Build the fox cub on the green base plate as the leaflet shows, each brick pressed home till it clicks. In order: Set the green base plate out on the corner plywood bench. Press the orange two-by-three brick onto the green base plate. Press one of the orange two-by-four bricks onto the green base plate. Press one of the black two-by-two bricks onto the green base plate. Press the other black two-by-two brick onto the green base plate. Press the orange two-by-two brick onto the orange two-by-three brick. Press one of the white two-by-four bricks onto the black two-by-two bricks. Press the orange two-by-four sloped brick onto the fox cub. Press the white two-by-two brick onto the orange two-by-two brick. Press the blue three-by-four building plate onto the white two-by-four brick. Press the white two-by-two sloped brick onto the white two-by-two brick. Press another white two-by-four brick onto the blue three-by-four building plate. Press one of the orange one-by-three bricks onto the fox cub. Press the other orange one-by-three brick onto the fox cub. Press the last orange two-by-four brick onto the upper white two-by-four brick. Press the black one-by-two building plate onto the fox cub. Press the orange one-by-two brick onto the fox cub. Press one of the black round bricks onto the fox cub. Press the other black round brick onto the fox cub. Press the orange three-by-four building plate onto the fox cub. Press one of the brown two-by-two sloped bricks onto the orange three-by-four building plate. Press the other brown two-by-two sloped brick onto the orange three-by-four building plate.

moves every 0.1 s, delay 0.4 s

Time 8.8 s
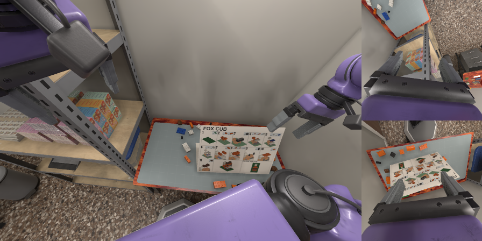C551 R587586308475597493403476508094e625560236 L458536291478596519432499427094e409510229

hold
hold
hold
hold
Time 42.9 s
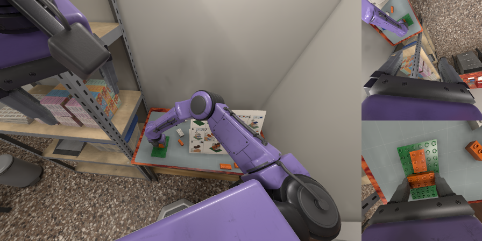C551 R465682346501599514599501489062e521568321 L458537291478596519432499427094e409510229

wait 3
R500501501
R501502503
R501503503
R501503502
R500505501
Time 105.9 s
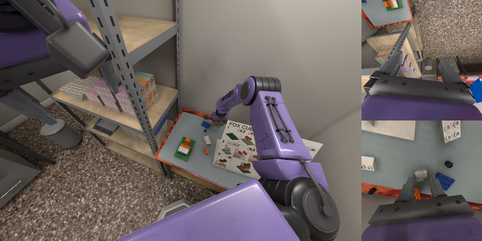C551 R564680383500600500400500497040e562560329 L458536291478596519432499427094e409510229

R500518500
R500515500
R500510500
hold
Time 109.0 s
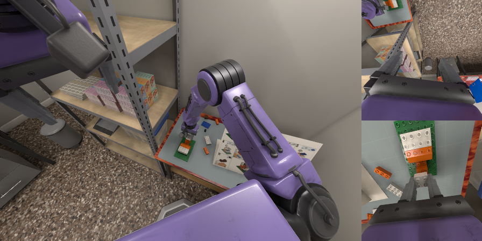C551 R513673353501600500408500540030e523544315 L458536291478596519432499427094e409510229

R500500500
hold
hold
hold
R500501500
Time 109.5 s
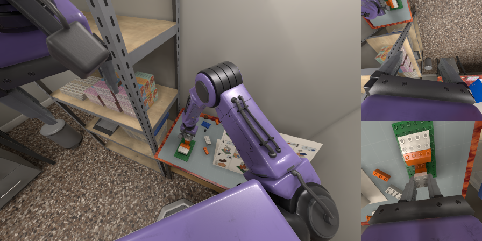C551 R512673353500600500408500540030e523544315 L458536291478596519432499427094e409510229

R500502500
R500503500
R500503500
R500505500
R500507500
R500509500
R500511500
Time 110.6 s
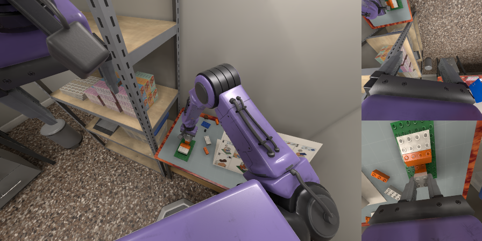C551 R512676354500600501408500540031e523546317 L458536291478595520432499427094e409510230

R500505500
R500500500500500500510
R500499500500500500507
hold
hold
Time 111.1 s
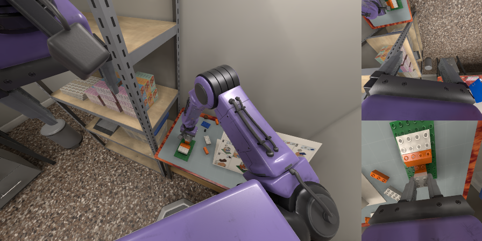C551 R512676354500600501408500540030e523547317 L458536291478595520432499427094e409510230

hold
hold
hold
hold
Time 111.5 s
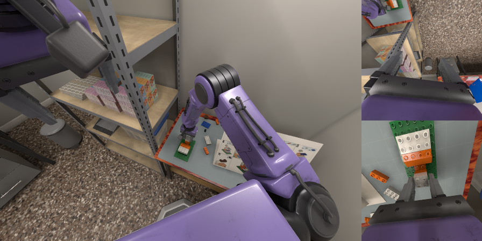C551 R512675353500600501408500540037e523546315 L458536291478596519432499427094e409510229

hold
R502485502500497500500
R506471506500493500500
R519464520500482500500
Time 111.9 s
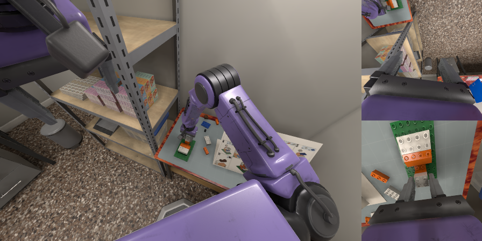C551 R512675353500600501408500540037e523546316 L458536291478596519432499427094e409510229

R532469533500471500519
R541479543499461500500
R545489547499456500500
R544497547499453500500
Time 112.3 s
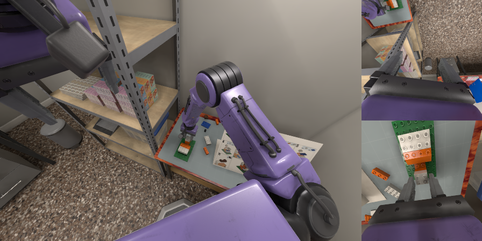C551 R514668356500600501406500533037e526541315 L458536291478596519432499427094e409510229

R543502545500453500500
R542508544501452500500
R542514544501453500500
R539524542501456500500
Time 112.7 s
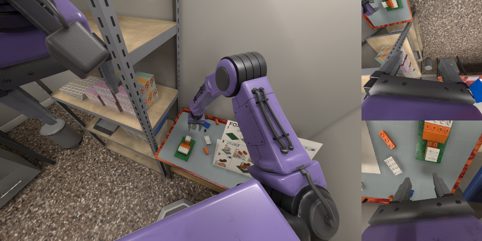C551 R526663369500600500400500492056e541541321 L458536291478596519432499427094e409510229

R536532538501461499500
R526538527501471499500
R516538516501481499500
R506527506501490500500
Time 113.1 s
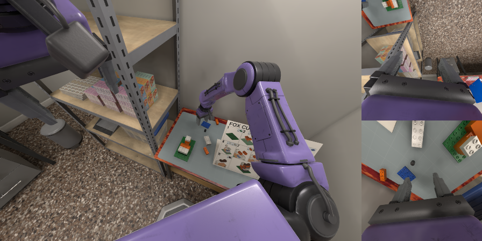C551 R540666384499600500419499441056e556553328 L458536291478596519432499427094e409510229

hold
R498504500
hold
R499501500500500500500
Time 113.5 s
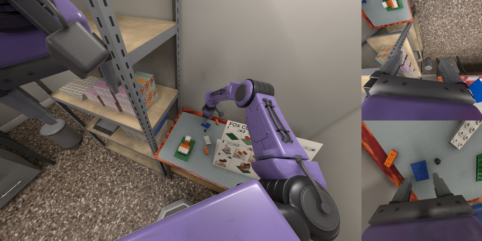C551 R549678392500600500443500418056e560568330 L458536291478596519432499427094e409510229

R499500500
hold
hold
hold
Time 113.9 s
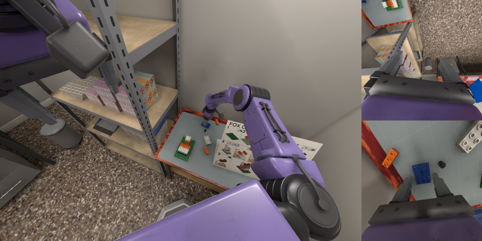C551 R549680393500600500445500417056e560569331 L458536291478596519432499427094e409510229

R499507500
R499515500
R499520499
R500520500
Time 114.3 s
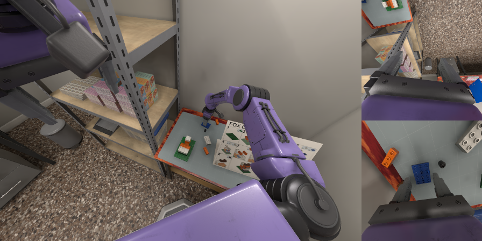C551 R549680393500600500445500417056e560569331 L458536291478596519432499427094e409510229

R500516500
R500512500
hold
hold
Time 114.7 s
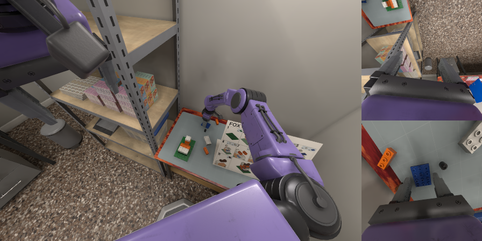C551 R548686393500600500445500417056e559574331 L458536291478596519432499427094e409510229

R500501500
R500500500500500500460
R500500500500500500460
R500500500500500500460
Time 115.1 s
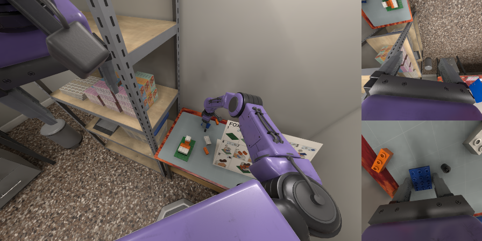C551 R548688393500600500445500417056e558577331 L458536291478596519432499427094e409510229

R500500500500500500490
R500500500500500500490
R500500500500500500490
hold
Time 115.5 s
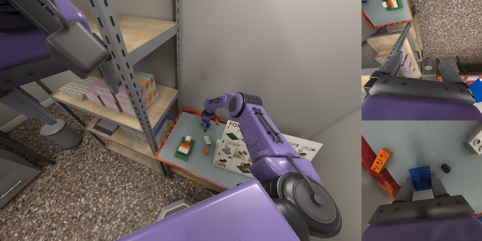C551 R548688393500600500445500417047e558578331 L458536291478596519432499427094e409510229

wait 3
R500484499
R497468496
R488453486500498500500
R477450472500497500500
R466456457499496500500
R459465448499495500500
R455475441499494500500
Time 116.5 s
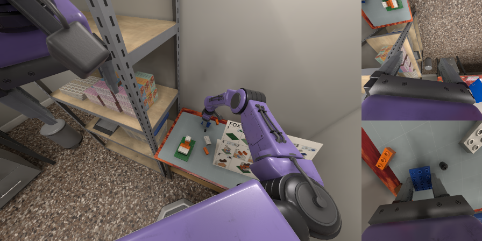C551 R546678390500600501445500416047e559568330 L458536291478596519432499427094e409510229

R453483439499494500500
R452490437499494500500
R451495437499494500500
R451501437499494500500
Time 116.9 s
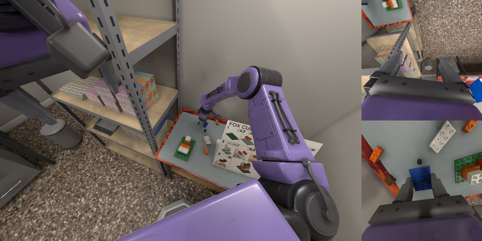C551 R533667374500600501450501413047e554548326 L458536291478596519432499427094e409510229

R452506440499495500500
R458513446499496500500
R464518454500497500500
R475523467
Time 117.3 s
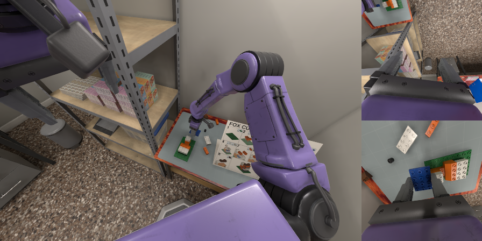C551 R517665353500600500456500410047e542538320 L458536291478596519432499427094e409510229

R485524480500498500500
R493518491
hold
hold
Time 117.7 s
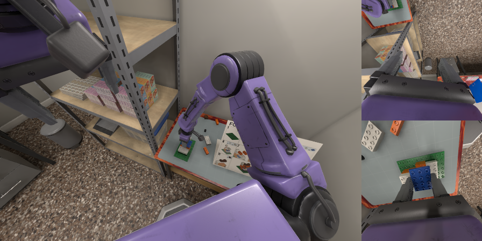C551 R506671338500600500459500409047e528538315 L458536291478596519432499427094e409510229

hold
hold
hold
R500500500
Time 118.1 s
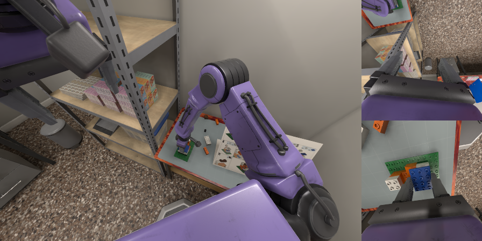C551 R505675337500600500460500408047e525541315 L458536291478596519432499427094e409510229

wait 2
R501501500
R501502500
R501503500
R500503500
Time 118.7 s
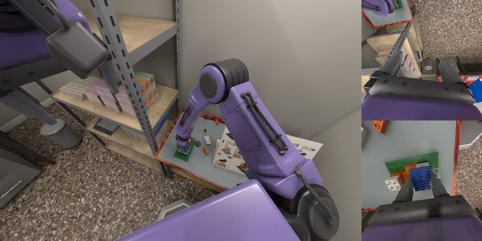C551 R505675337500600500460500408047e525541315 L458536291478596519432499427094e409510229

R500505500
R500507500
R500508500
R500510500
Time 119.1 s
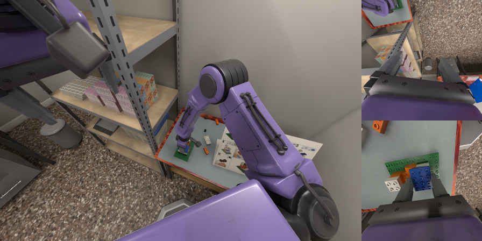C551 R505676337500600500460500408047e525542315 L458536291478596519432499427094e409510229

hold
R500511500
hold
hold
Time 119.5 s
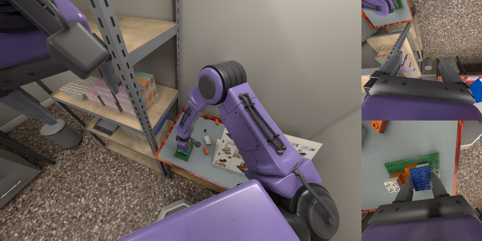C551 R505677338500600501460501408047e524543317 L458536291478595520432499427094e409510230

R500505500
R500500500500500500510
R500499500500500500506
hold
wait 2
